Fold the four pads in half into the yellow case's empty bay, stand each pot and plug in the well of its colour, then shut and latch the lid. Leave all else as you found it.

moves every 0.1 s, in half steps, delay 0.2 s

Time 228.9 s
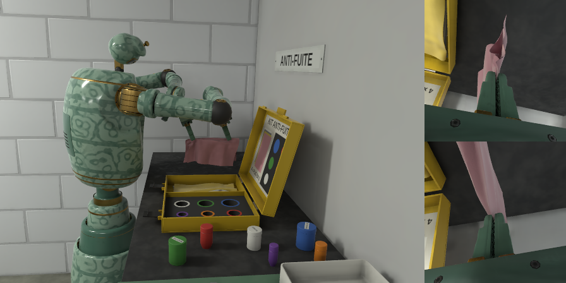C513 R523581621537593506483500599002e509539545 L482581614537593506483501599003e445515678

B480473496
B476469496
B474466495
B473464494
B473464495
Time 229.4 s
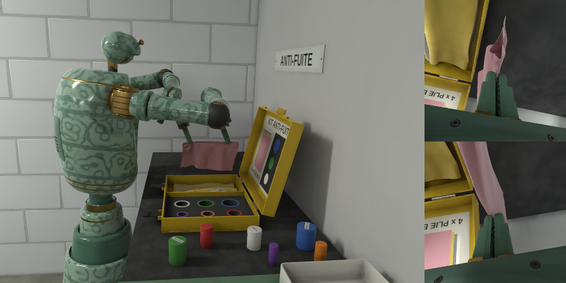C513 R522581602537593506484500599002e507539530 L480581595537593505485501599003e444515663

B473465495
B474466495
B477469495
B480473496
B483478497
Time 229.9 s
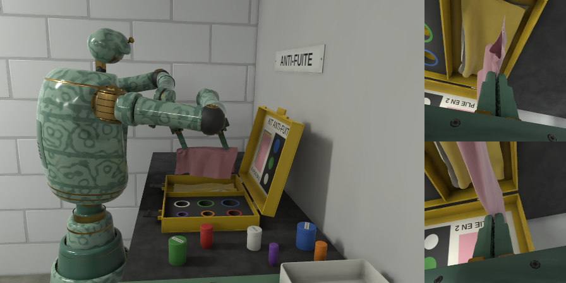C513 R518581575537593506486499599002e502539503 L477581569537593505486500599003e442515638

B487483498
B493490498
hold
hold
hold
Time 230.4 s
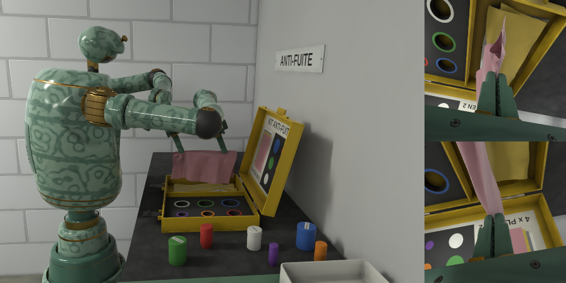C513 R517581562537593506487499599002e500539489 L475581557537593505488500599003e441514624

R498498499
hold
hold
hold
hold
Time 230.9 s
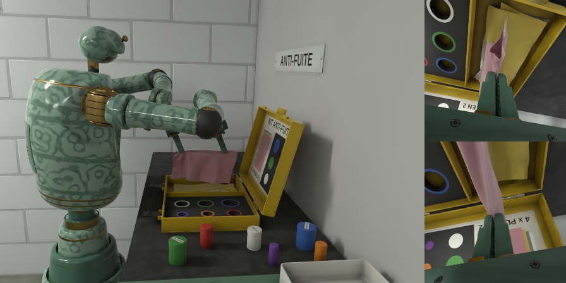C513 R517581562537593505487499599002e500539488 L475581557537593504488500599003e441515624

hold
hold
R499506490 L499506490
R500514479 L500514479
R499518477 L501516475
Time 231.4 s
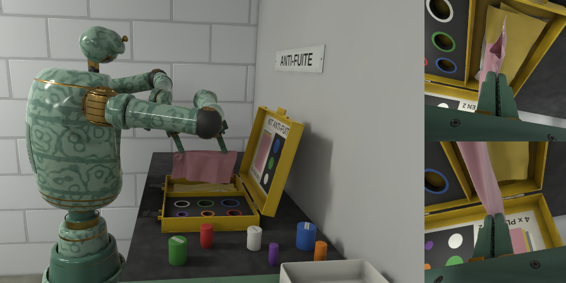C513 R517581562537593505487499599002e500539488 L475581557537593504487500599003e441515624

R500518479 L500518479
R500520485498500501500 L500520485
R500522487 L498522488
R501526489 L499524490
R500526492 L500528494
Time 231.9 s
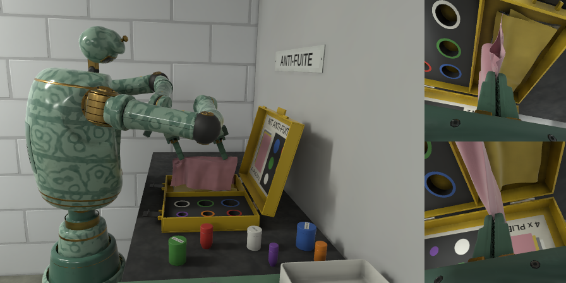C513 R517587557537593504487500599002e498543483 L475587551537593504487500599003e443518618

R499528502499500498500 L499528502
R497526511 L497526511
R496526520498500499500 L496526520496500501500
R496526522496500499500 L494526523494500500500
R497524524494500500500 L495526525493500498500
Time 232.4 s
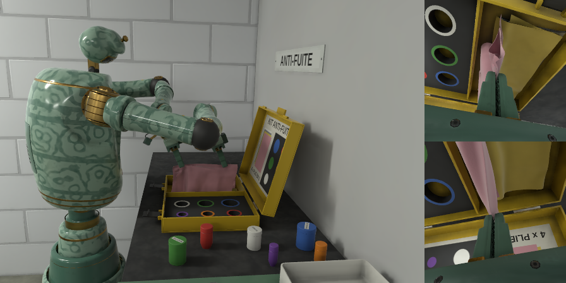C513 R517594558537593504488501599002e498547483 L475594552537593504487501599003e444522618

R497524524493500498500 L496526526493500498500
R496524526493500498500 L496524526494500500500
R496524526493500498500 L496524526494500500500
R496524526493500498500 L496524526494500500500
R496524526496500499500 L497524526494500500500
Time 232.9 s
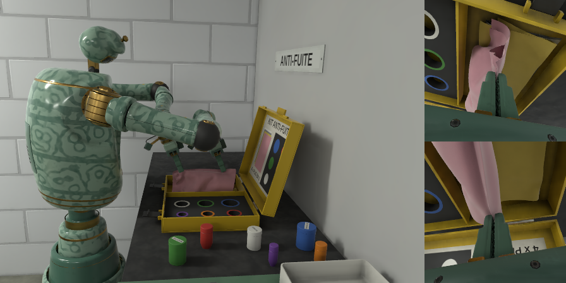C513 R516602565538592497488508599002e498551495 L474602560538593497488508599003e441530629

R496522526496498499500 L497524526496500499500
R497522524496498499500 L495522525496500499500
R496522522496500499500 L494522523496500499500
R496522522496500499500 L496522522496500499500
R496520522495500497500 L496522522496500499500
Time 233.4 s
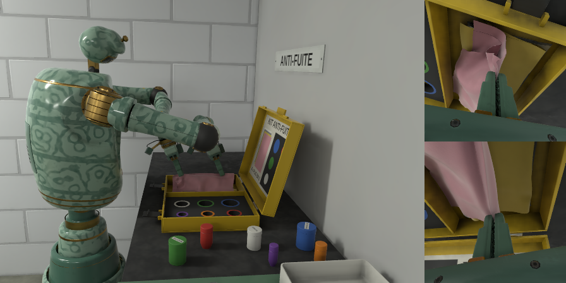C513 R515608572538592493488513598002e497554504 L473608567538592493488513598003e438536638

R496518520 L496520520496500499500
R497518518498500499500 L498518520
R497518518 L497518518498500499500
R497516518 L497518518
R497516518498500501500 L497516518498500501500
